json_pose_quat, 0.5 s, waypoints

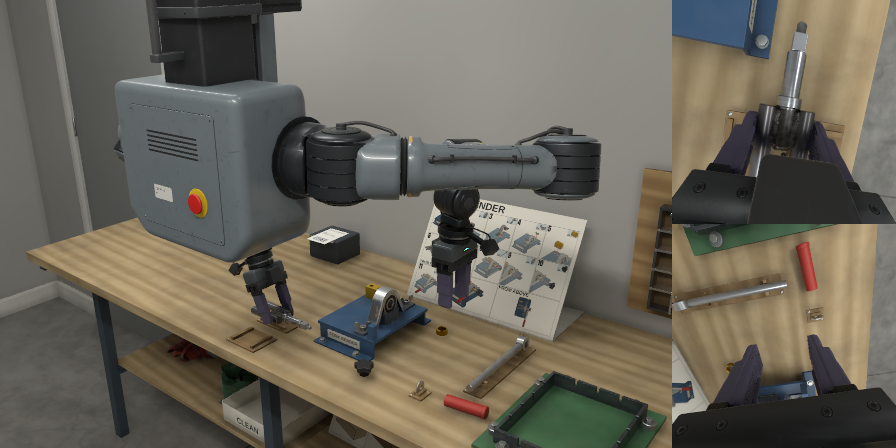R 380 -239 209, 0 0 -100, -100 -1 0, 52. L 298 208 58, 0 -37 -93, -100 0 0, 59. Base. Camera -702 -908 818, 70 63 -34, 67 -75 -3
{"right": {"position": [0.380, -0.239, 0.209], "rotation": [0.002, -0.709, 0.705, 0.000], "gripper": 0.052}, "left": {"position": [0.298, 0.208, 0.058], "rotation": [0.134, 0.694, -0.694, 0.134], "gripper": 0.059}, "base": [0.000, 0.000, 0.000]}

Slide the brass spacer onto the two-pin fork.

{"right": {"position": [0.379, -0.239, 0.208]}, "left": {"position": [0.459, 0.141, 0.097], "rotation": [0.134, 0.694, -0.694, 0.136], "gripper": 0.047}}
